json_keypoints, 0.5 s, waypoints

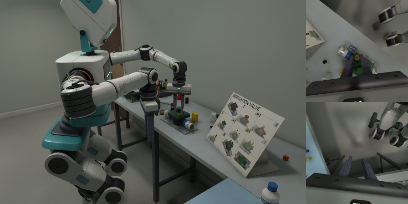R 345 -310 147, 0 0 -100, -17 99 0, 39. L 520 13 102, 0 0 -100, -96 27 1, 26. Base. Camera 324 -1125 616, 4 93 -36, 100 -5 -2
{"right": {"points": [344.6, -310.4, 267.0, 350.0, -339.6, 147.0, 340.1, -281.3, 147.0]}, "left": {"points": [520.9, 12.8, 222.2, 498.4, 19.2, 102.3, 542.3, 7.0, 102.0]}, "base": [0.0, 0.0, 0.000]}

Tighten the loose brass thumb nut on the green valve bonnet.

{"right": {"points": [344.7, -310.5, 267.1, 350.1, -339.6, 147.1, 340.1, -281.3, 147.0]}, "left": {"points": [520.8, 12.7, 222.2, 503.6, 17.7, 102.3, 536.9, 8.4, 102.1]}}
